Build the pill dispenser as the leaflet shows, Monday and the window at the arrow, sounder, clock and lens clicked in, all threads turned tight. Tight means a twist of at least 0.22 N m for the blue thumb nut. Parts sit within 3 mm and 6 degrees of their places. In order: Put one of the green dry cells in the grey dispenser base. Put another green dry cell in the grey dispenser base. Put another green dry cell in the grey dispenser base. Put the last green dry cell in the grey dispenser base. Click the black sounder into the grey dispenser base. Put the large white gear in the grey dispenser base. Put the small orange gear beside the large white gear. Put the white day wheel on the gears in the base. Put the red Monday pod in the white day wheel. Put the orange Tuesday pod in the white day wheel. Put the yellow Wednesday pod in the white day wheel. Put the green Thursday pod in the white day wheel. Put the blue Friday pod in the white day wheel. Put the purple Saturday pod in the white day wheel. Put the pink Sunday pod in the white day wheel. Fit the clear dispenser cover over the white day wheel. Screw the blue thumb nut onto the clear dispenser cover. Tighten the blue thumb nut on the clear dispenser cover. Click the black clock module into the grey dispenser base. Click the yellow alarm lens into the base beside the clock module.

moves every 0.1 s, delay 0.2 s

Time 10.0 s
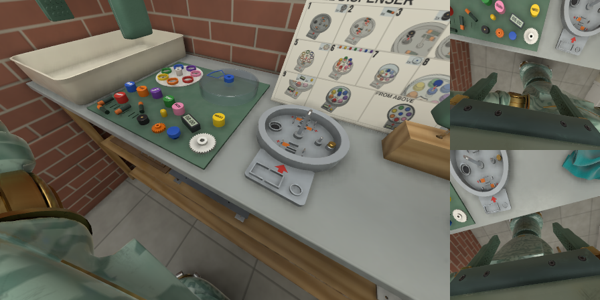C550 R553517263490600501583508445110e607491218 L472508294501600500585500448110e413492311 E532550

R530504499501509517500e527536482
R535507497501511518500e527540475
R542510495501513518500e525542468
R547514491501516518500e521546462
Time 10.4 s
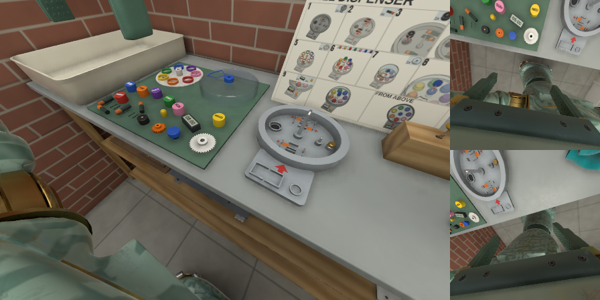C550 R566519263466594505570529435110e619507210 L472509294501600500585500448110e413492311 E532550

R551518486500519518500e516544455
R554521480499521517500e509540447
R555523473498523514500e502535443
R554524466497525511500e494528439
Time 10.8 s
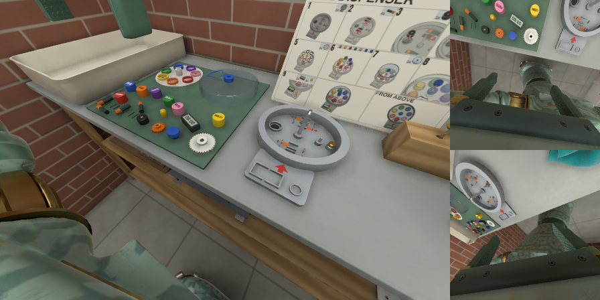C550 R588527257444581518539545420110e626526190 L472509294501600500585499448110e413492311 E532550

R552524460495527508500e486518436
R548522453494527505500e479505437
R543517448492526502500e474496442
R538512446490525499500e470484448 Le501499500
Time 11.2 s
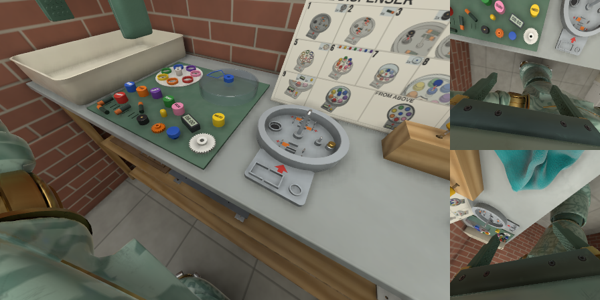C550 R611537240444575536498542409110e621534162 L472508294501600500585500448110e413492311 E532550

R532506446488524495500e467471455
R526502450486521492500e466464464
R520499455484518491500e468460475
R516495461483515490500e470456485
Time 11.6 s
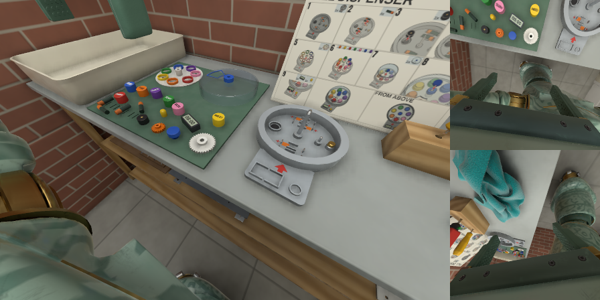C550 R626541218463584540467528410110e607523142 L472508294501600500585500448110e413492311 E532550

R513491467483512489500e472455494
R510488474484510489500e475456501
R507486480485507490500e478459507
R505485485486505491500e482464511
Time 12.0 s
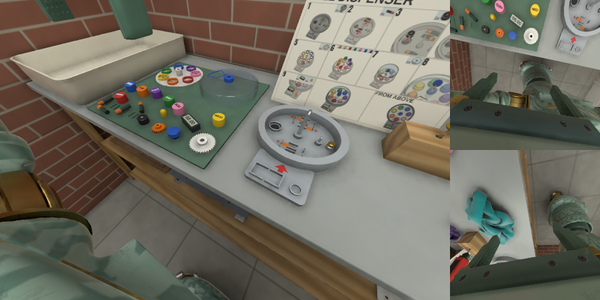C550 R632537203484596523452513413110e595504139 L472509294500600500585500448110e413492311 E532550

R504486491488504492500e485469513
R503488494490503493500e488475512
R502491496492501495500e491482510
R501494498495500496500e495488507
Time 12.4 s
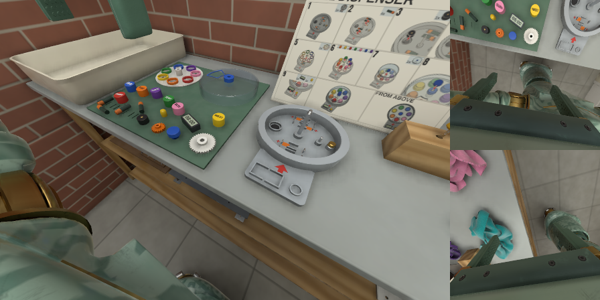C550 R634531199497600505448503415110e588490144 L472508294500600500585500448110e413492311 E532550

R501496499497500498500
R500498499
hold
hold
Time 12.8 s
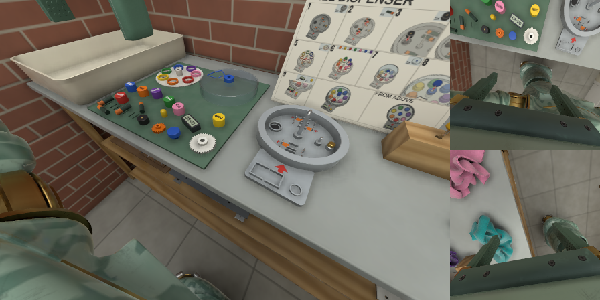C550 R634530199500600499448500415110e586486146 L472509294500600500585500448110e413492311 E532550

hold
L499501501500497500500
L497506503500492500500
L495511507500485500500
L494516510499478500500
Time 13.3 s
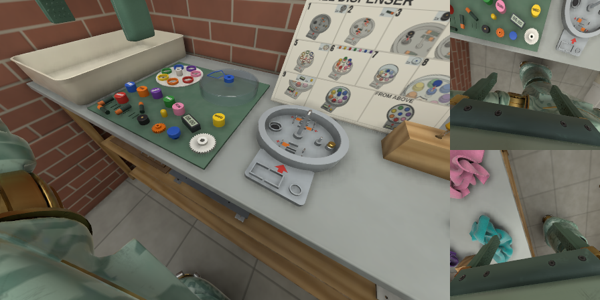C550 R634530199500600500448500415110e586487146 L471510294500600500588500453110e413493312 E532550

L492520511499472500500
L490523512500467500500
L489526512500463500500
L488528511500461500500
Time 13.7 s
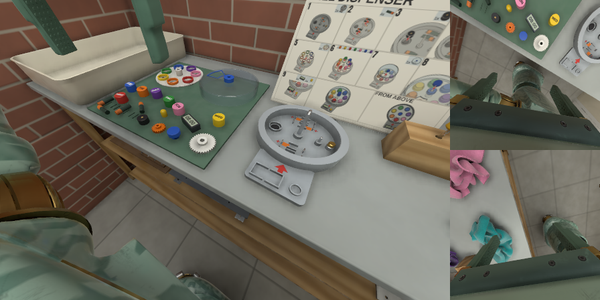C550 R634530198500600500448500415110e586487146 L468519299501600499600499492110e408501315 E532550

L488528510500460500500
L488527507500461501500
L488525505500464501500
L489521504500469501500
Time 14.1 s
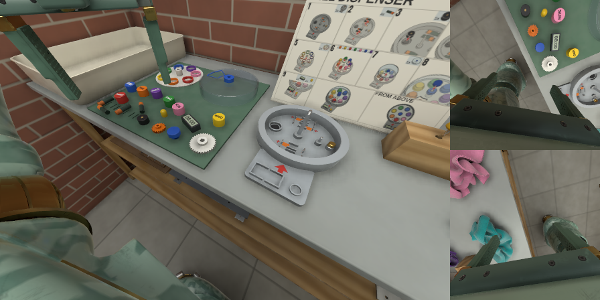C550 R634530198500600500448500415110e586487146 L463531303501600499587500549110e402513316 E532550

L491517503500475501500
L494512502501481501500
L496506500501489500500
L498502499500496500500
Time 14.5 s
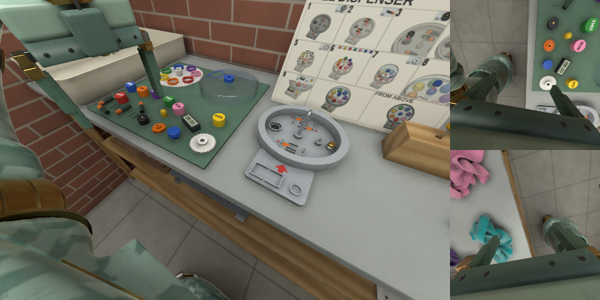C550 R634530198500600500448500415110e586487146 L459539305500600500561500579110e397519315 E532550

hold
hold
L500499500
hold
B501497502
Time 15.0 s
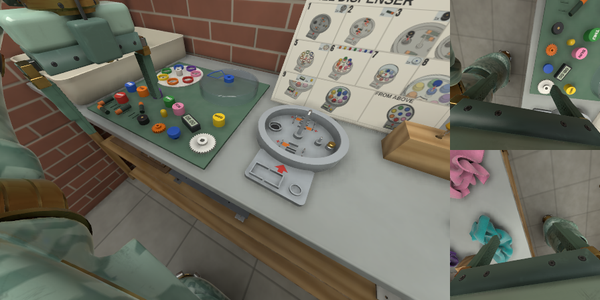C550 R634530199500600500448500415110e586487146 L459540305500600500559500581110e397520315 E532550

B504489506
B507481510
B507482510
B503491506
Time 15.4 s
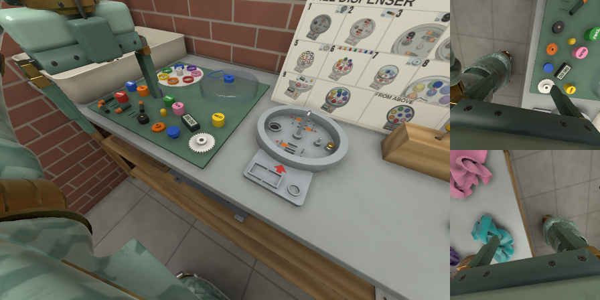C550 R634530198500600500448500415110e587487146 L459540305500600500559500581110e397520315 E532550

hold
hold
hold
hold
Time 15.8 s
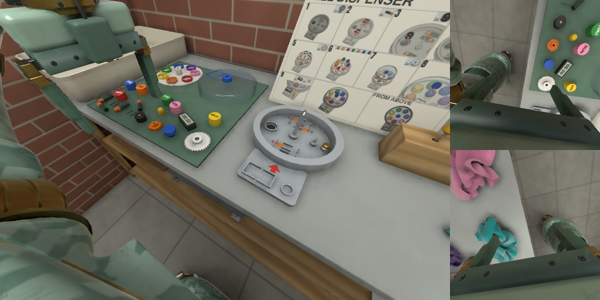C550 R634530198500600500448500415110e587487146 L459540305500600500559500581110e397520315 E532550

hold
hold
hold
hold
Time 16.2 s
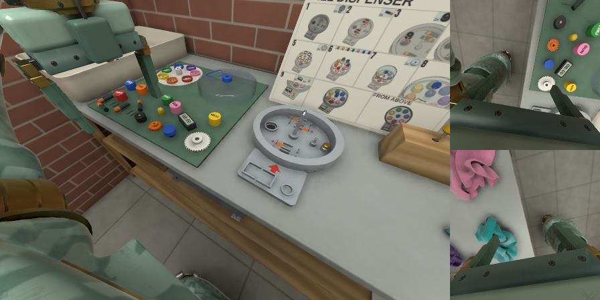C550 R634530198500600500448500415110e586487146 L459540305500600500559500581110e397520315 E532550

B500499500
B500497499
B500496499
hold
hold
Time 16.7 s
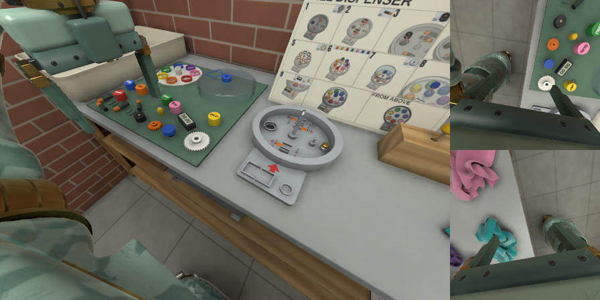C550 R634530199500600500448500415110e586487146 L459540305500600500559500581110e397520315 E532550

hold
hold
L500499499500498500500
L500500500500495500500
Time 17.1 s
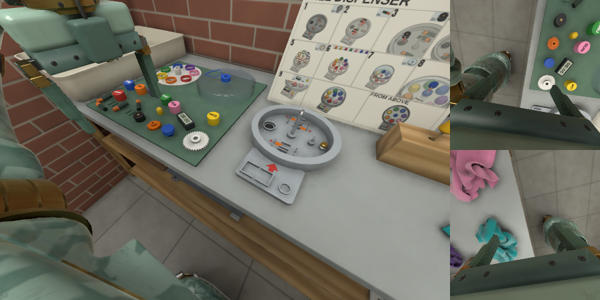C550 R634530198500600500448500415110e586487146 L459540305500600500559500581110e397520315 E532550

L500500500500491500500
L500499499500486500500
L500499499500482500500
L499500500500479500500
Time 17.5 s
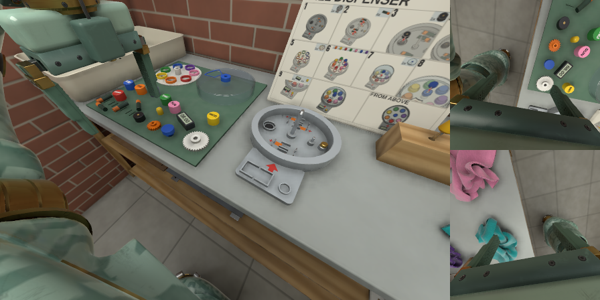C550 R634530198500600500448500415110e586487146 L459539305500600500547500588110e397520315 E532550

L499500500500475500500e499500499
L500500499500472500500
L500499499501469500500e500498499
L500500500501466501500
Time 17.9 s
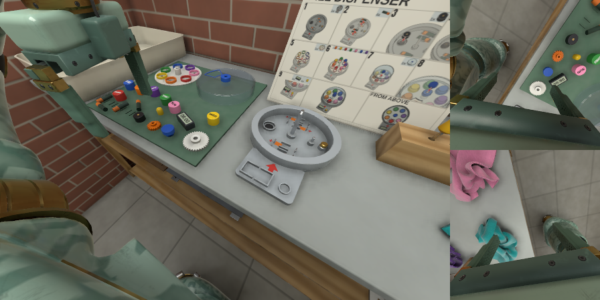C550 R634530199500600500448500415110e586487146 L459540305500600499512501599110e397520315 E532550

L500500500500464501500
L500500499500462500500e498500499
L500499499500460500500
L500499500500459500500
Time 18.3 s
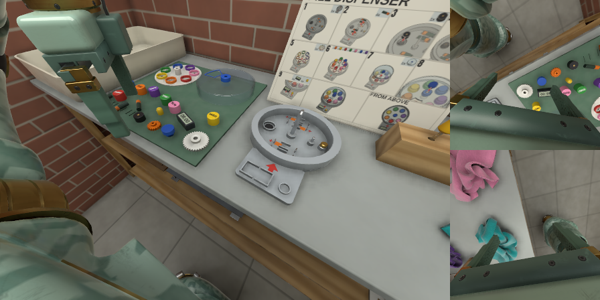C550 R634530198500600500448500415110e586487146 L459540305500600500459500591110e397520315 E532550

L500500500500458500500e501500500
L500500499500458500500
L499499499501458500500e498500499
L500500500501459501500
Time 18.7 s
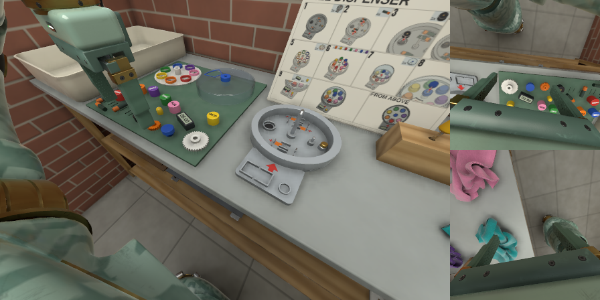C550 R634530198500600500448500415110e586487146 L459540305500600499413500549110e397520315 E532550

L500500500500460501500e500499500
L500499500500461500500
L500499499500463500500
L500500499500466500500e499499499
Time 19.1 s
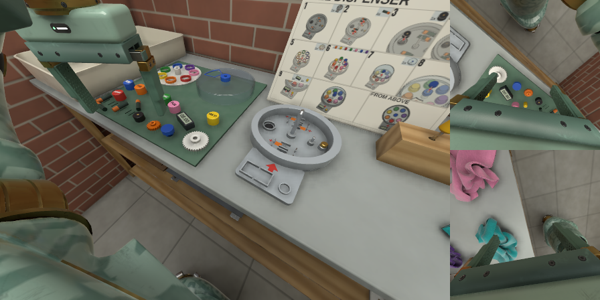C550 R634530198500600500448500415110e586486146 L459539305500600500401500490110e397520315 E532550

L500500500500469500500
L499499499500471500500
L500500500500474500500
L500500500500478500500
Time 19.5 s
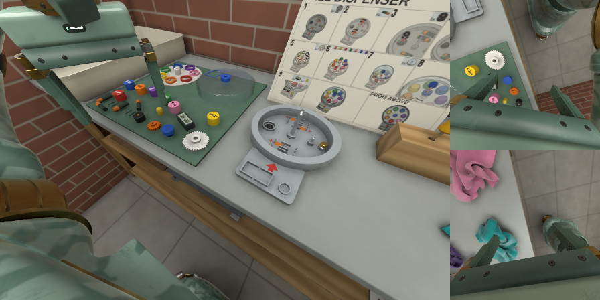C550 R634530199500600500448500415110e586487146 L459540305500600500417500445110e397520315 E532550

L500499499500482500500e500498499
L500499499500486500500
L499500499500491500500
L499500500500495500500
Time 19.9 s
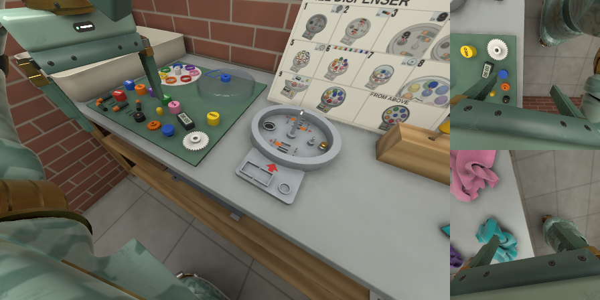C550 R634530199500600500448500415110e586487146 L459540305500600500436500423110e397520315 E532550

hold
hold
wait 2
R499497499e497495501 L500497499
R499490498e492483502 L499491498501500500500e502493500
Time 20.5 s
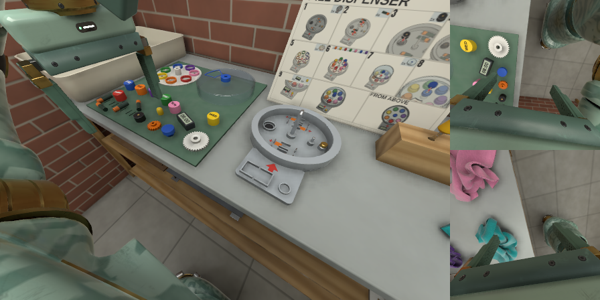C550 R634530199500600500448500415110e586487146 L459540305500600500439500420110e397520315 E532550

R499483497501500499500e491473502 L499483498e501487499
R499480498e493471502 L499480499e500483497
R500484500500500500500e497475503 L500484500e500486497
R501493502e500485505 L501493502499500500500
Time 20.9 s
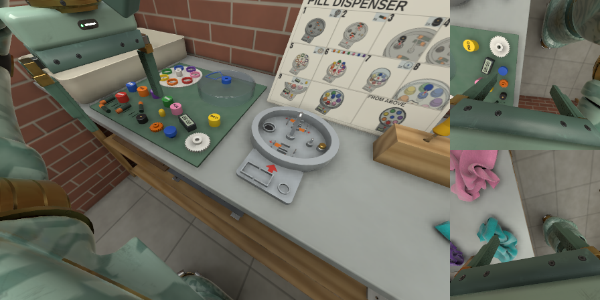C550 R636529200501600500448501415110e584482149 L460539307500600501439501420110e399520317 E532550

R501499502
hold
R500499500500500500500 L500499499
hold
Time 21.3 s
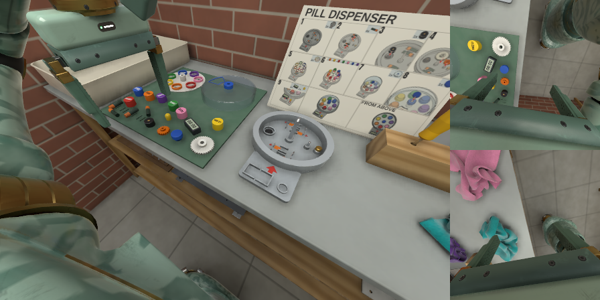C550 R637531203500600500448500415110e586482152 L462540309500600500439500420110e400522318 E532550

hold
hold
L499501501
L498503502498500498500
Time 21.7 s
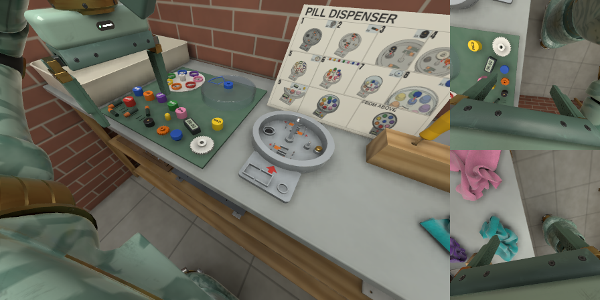C550 R637531203500600500448500415110e586481152 L462540309500600500439500420110e400522319 E532550

L497504503497500497500
L496506505496500496500
Re500500500 L495508507496500495500e489516494
L492509508496500495500e487518491
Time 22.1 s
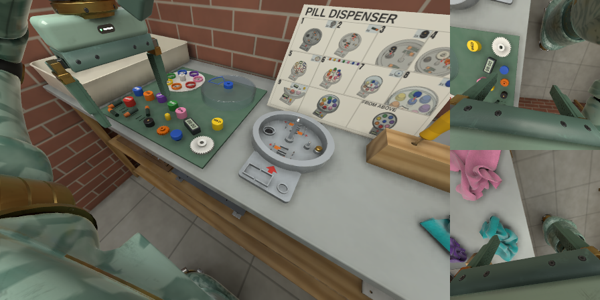C550 R637531203500600500448500415110e586481152 L461542311504600496439499420110e397525317 E532550

L490510509496499495500e484515487
L488510509496498495500e482513483
L486510510497497495500e481509480
L484509510498497496500e480505478
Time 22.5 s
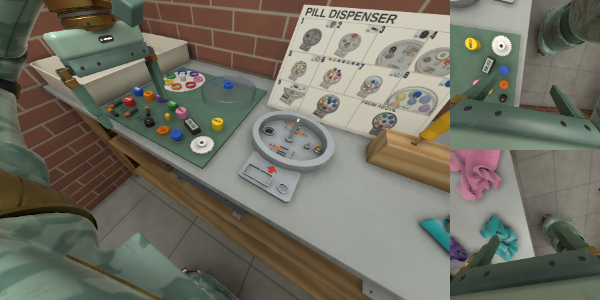C550 R637531203500600500448500415110e586482152 L456547315512599490441499420110e390532312 E532550

L482508510499497498500e482500477
L481507511500497499500e483496478
Re501499499 L481505511502497501500e485489477
L481502510503498502500e487483477
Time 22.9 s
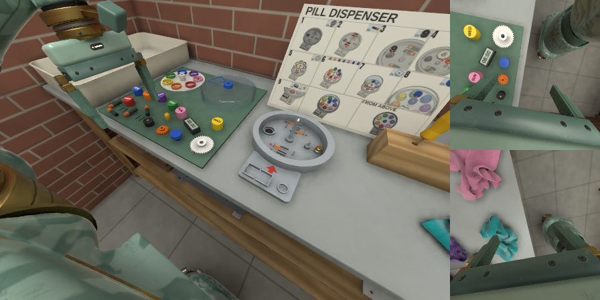C550 R637531203500600500448500415110e586482152 L449551320517598488444499417110e382533302 E532550

L481500511504499504500e490476478
L484498510504500505500e494474482
L488497509504501505500e498476487
L492496509504502506500e501475491
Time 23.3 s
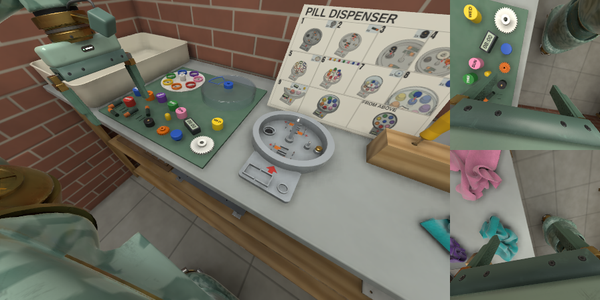C550 R637531203500600500448500415110e586482152 L442551324512599493445501416110e378524293 E532550

L494495508504503505500e503477493
R500499499 L496496506503503504500e503481495
L498497505503503504500e504484497
L499497504502502504500e504487499
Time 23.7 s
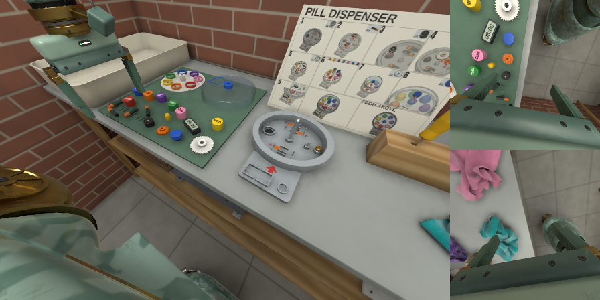C550 R637531203500600500448500415110e586482152 L439549327505600497442500418110e379516290 E532550

L500498503501502502500e503492500
hold
L500499500
hold
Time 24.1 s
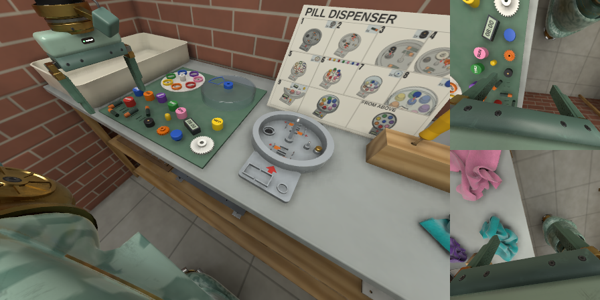C550 R637531203500600500448500415110e586482152 L439549329500600500439500421110e380510290 E532550

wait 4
L500499499
hold
hold
L494504511501500500460
L488508525501500500460
L481512537500500500460
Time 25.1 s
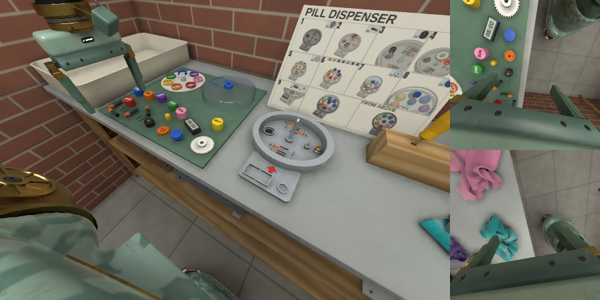C550 R637531203500600500448500415110e586482152 L438549331500600500439500420110e380511290 E532550

L475515543500500500460
L466517541501500500460
L459518536501500501487
L455519528
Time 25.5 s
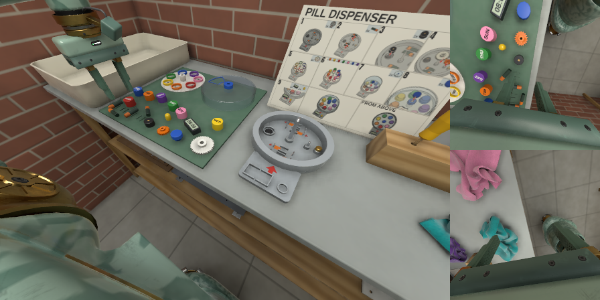C550 R637531203500600500448500415110e586482152 L429554346501600500439500420030e381511292 E532550

L454520521
L462518513
L473515507
L485511503
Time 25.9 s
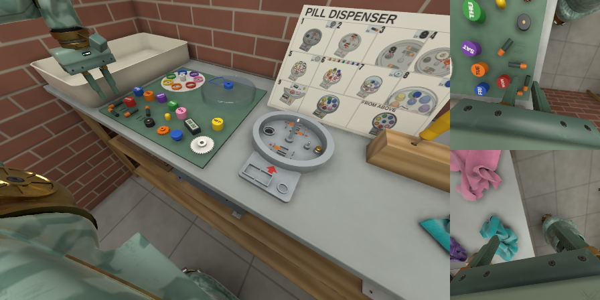C550 R637531203500600500448500415110e586482152 L409564357500600500439500420028e380513291 E532550

L493508502
L497505501
hold
hold
